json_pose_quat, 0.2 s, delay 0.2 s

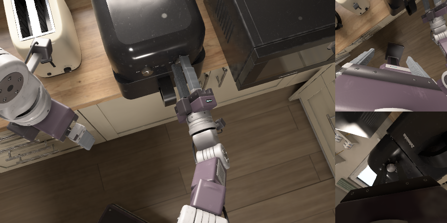R 674 61 1141, 71 70 0, -36 36 -86, 31. L 373 165 1348, 0 0 -100, 0 -100 0, 110. Camera 342 -79 1950, 24 13 -96, 47 -89 0
{"right": {"position": [0.674, 0.061, 1.141], "rotation": [0.700, -0.559, 0.435, -0.092], "gripper": 0.031}, "left": {"position": [0.373, 0.165, 1.348], "rotation": [0.000, 1.000, 0.000, -0.001], "gripper": 0.110}}

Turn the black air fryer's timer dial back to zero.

{"right": {"rotation": [0.588, -0.694, 0.142, -0.391], "gripper": 0.025}, "left": {"position": [0.373, 0.164, 1.348]}}
